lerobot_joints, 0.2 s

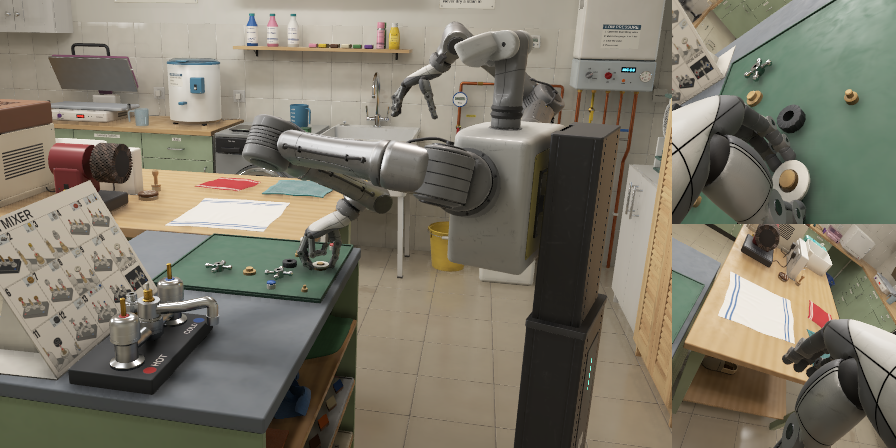R joints 27 98 16 111 -84 93 -150, 445 -402 1237, 0 0 -100, 100 0 0, 104, tips 9 -10 133, 25 112 135, 7 113 135, -11 113 131. L joints 94 26 -103 126 65 -98 162, 506 5 885, 1 1 -100, -77 -64 -1, 38, tips 14 -22 134, 26 -77 135, 6 -77 135, -11 -43 71. Torso joints 697. Base. Camera -352 1361 1464, 49 -82 -28, -86 -52 2
{"right_j1.pos": 27.0, "right_j2.pos": 97.8, "right_j3.pos": 15.8, "right_j4.pos": 111.3, "right_j5.pos": -84.1, "right_j6.pos": 92.9, "right_j7.pos": -149.7, "right_grip.pos": 100, "right_thumb_x.pos": 8.8, "right_thumb_y.pos": -10.0, "right_thumb_z.pos": 133.1, "right_index_x.pos": 24.9, "right_index_y.pos": 112.2, "right_index_z.pos": 134.9, "right_middle_x.pos": 6.5, "right_middle_y.pos": 112.7, "right_middle_z.pos": 135.3, "right_ring_x.pos": -11.4, "right_ring_y.pos": 113.1, "right_ring_z.pos": 131.3, "left_j1.pos": 93.9, "left_j2.pos": 26.0, "left_j3.pos": -102.7, "left_j4.pos": 125.8, "left_j5.pos": 65.0, "left_j6.pos": -98.4, "left_j7.pos": 162.1, "left_grip.pos": 37, "left_thumb_x.pos": 13.9, "left_thumb_y.pos": -22.1, "left_thumb_z.pos": 133.7, "left_index_x.pos": 26.1, "left_index_y.pos": -77.1, "left_index_z.pos": 135.1, "left_middle_x.pos": 6.5, "left_middle_y.pos": -76.5, "left_middle_z.pos": 135.4, "left_ring_x.pos": -10.8, "left_ring_y.pos": -43.2, "left_ring_z.pos": 71.1, "t1.pos": 696.8, "forward.pos": 0.0, "left.pos": 0.0, "turn_left.pos": 0.0}

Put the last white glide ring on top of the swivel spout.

{"right_j1.pos": 27.0, "right_j2.pos": 97.8, "right_j3.pos": 15.8, "right_j4.pos": 111.3, "right_j5.pos": -84.1, "right_j6.pos": 92.9, "right_j7.pos": -149.7, "right_grip.pos": 100, "right_thumb_x.pos": 8.8, "right_thumb_y.pos": -9.9, "right_thumb_z.pos": 133.1, "right_index_x.pos": 24.9, "right_index_y.pos": 112.2, "right_index_z.pos": 134.9, "right_middle_x.pos": 6.5, "right_middle_y.pos": 112.7, "right_middle_z.pos": 135.4, "right_ring_x.pos": -11.4, "right_ring_y.pos": 113.0, "right_ring_z.pos": 131.4, "left_j1.pos": 93.9, "left_j2.pos": 26.0, "left_j3.pos": -102.7, "left_j4.pos": 125.8, "left_j5.pos": 65.0, "left_j6.pos": -98.4, "left_j7.pos": 162.1, "left_grip.pos": 35, "left_thumb_x.pos": 13.9, "left_thumb_y.pos": -26.0, "left_thumb_z.pos": 133.8, "left_index_x.pos": 25.1, "left_index_y.pos": -76.5, "left_index_z.pos": 135.1, "left_middle_x.pos": 6.5, "left_middle_y.pos": -75.2, "left_middle_z.pos": 134.5, "left_ring_x.pos": -10.8, "left_ring_y.pos": -43.4, "left_ring_z.pos": 70.5, "t1.pos": 696.9, "forward.pos": 0.1, "left.pos": 0.0, "turn_left.pos": 0.0}
